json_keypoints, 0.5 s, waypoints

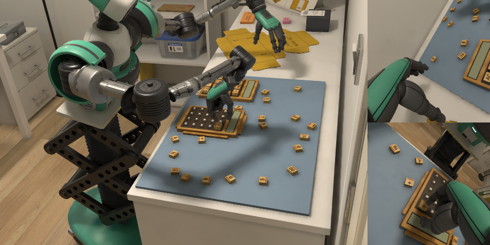R 482 -50 73, 18 0 -98, -98 0 -18, 16, tips 14 26 124, 14 71 126, 6 43 74, -10 40 66, -22 39 59. L 554 385 143, -2 0 -100, -83 56 1, 96, tips 15 12 123, 21 -106 124, 4 -106 125, -12 -107 122, -28 -104 102. Base. Camera 803 -1206 844, -31 78 -55, 95 31 -9
{"right": {"points": [460.3, -50.0, 191.4, 499.7, -50.1, 76.7, 464.3, -49.9, 70.2], "thumb": [14.5, 26.3, 124.4], "index": [14.3, 71.3, 126.5], "middle": [6.2, 43.3, 74.0], "ring": [-9.8, 40.1, 66.1], "little": [-21.6, 39.4, 59.1]}, "left": {"points": [556.1, 385.0, 263.0, 506.3, 417.5, 143.7, 602.1, 352.1, 142.4], "thumb": [15.1, 12.0, 123.1], "index": [21.1, -105.7, 124.2], "middle": [4.0, -106.2, 125.3], "ring": [-12.5, -106.9, 121.5], "little": [-28.1, -104.4, 102.2]}, "base": [0.0, 0.0, 0.000]}

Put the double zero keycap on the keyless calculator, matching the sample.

{"right": {"points": [471.6, -54.0, 203.3, 509.0, -58.5, 88.0, 474.9, -53.5, 82.1], "thumb": [15.5, 25.2, 124.4], "index": [15.2, 68.3, 125.7], "middle": [6.0, 43.2, 74.0], "ring": [-9.8, 40.1, 65.6], "little": [-21.4, 39.4, 59.1]}, "left": {"points": [556.6, 385.0, 262.3, 506.7, 417.5, 143.1, 602.5, 352.1, 141.6]}, "base": [-0.2, 0.0, 0.000]}
